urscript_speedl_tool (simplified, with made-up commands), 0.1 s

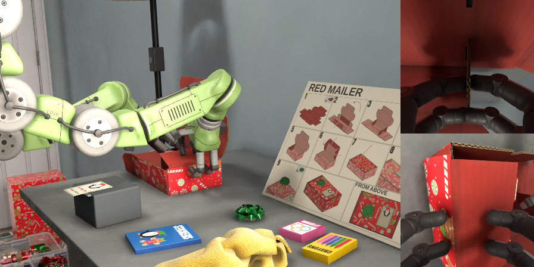R -36 338 1361, -29 78 55, -37 -62 69, 39, tips 18 -28 131, 18 27 130, -18 27 130, -18 -27 131. L -92 356 1567, 61 73 32, -46 0 89, 0, tips 21 8 130, 18 -6 132, -18 -6 129, -18 4 129. Base. Camera 1169, -1 19 98, 100 5 0

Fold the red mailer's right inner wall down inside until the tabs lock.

right: speedl(in_tool([0.001, -0.008, 0.024, 0.71, 0.01, 0.01]), a=5)
right: rq_move(173)
right: set_thumb([0.000, 0.000, 0.000])
right: set_index([0.000, 0.000, 0.000])
right: set_middle([0.000, 0.012, 0.007])
right: set_ring([0.000, 0.000, 0.000])
left: speedl(in_tool([0.000, 0.000, 0.000, 0.00, 0.00, 0.00]), a=5)
left: rq_move(255)
left: set_thumb([0.000, 0.000, 0.000])
left: set_index([0.010, 0.003, 0.002])
left: set_middle([0.000, 0.000, 0.000])
left: set_ring([0.000, 0.000, 0.000])
set_base([0.000, 0.000, 0.00])
